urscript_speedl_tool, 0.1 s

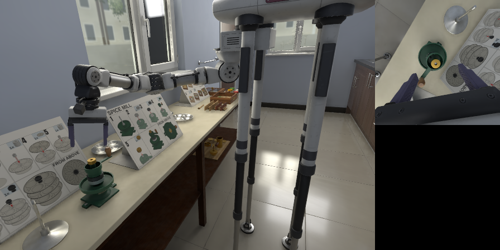R -354 292 645, -14 98 -11, -92 -17 -36, 90. Base. Camera 515, -2 36 93, 100 6 0

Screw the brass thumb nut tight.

speedl(in_tool([-0.010, -0.053, -0.102, -0.54, 0.16, -0.01]), a=5)
rq_move(46)
set_base([0.000, 0.000, 0.00])
